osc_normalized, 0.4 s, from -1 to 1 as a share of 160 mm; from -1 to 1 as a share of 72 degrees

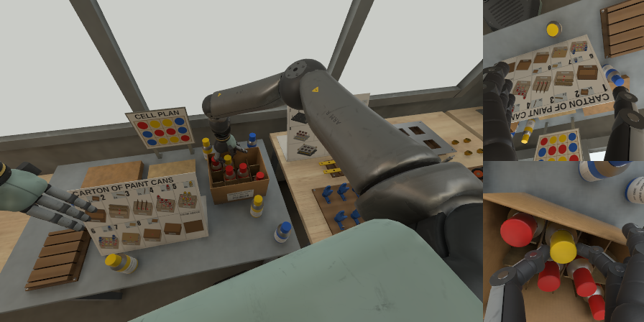R 637 -141 149, 6 -9 -99, 27 -96 10, 28, tips 0 -24 145, 23 79 144, 0 21 146, -23 88 141. L 440 340 375, -1 0 -100, 50 86 -1, 126, tips 0 76 145, 23 -74 147, 0 -74 147, -23 -74 147. Base. Camera 127 -24 803, 57 -21 -79, -34 -94 0

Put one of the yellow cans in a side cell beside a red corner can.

[0.001, 0.000, -0.021, 0.000, 0.000, 0.000, 0.79, 0.000, -0.006, 0.002, 0.000, 0.000, 0.000, 0.000, 0.013, 0.007, 0.000, 0.000, 0.000, 0.000, 0.000, 0.000, 0.000, 0.000, 0.000, -1.00, 0.000, 0.000, 0.000, 0.000, 0.000, 0.000, 0.000, 0.000, 0.000, 0.000, 0.000, 0.000, 0.000, 0.000, 0.000]
